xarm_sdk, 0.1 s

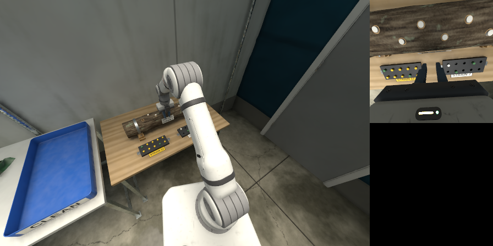R 653 166 159, 1 0 -100, 36 -93 0, 23. Camera 1 137 793, 66 -11 -75, -16 -99 0
arm.set_servo_cartesian([652.6, 165.6, 158.7, 179.9, -0.4, 21.2])
arm.set_gripper_position(178)

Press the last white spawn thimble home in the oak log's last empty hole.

arm.set_servo_cartesian([636.7, 121.0, 136.6, 179.8, -0.3, 21.2])
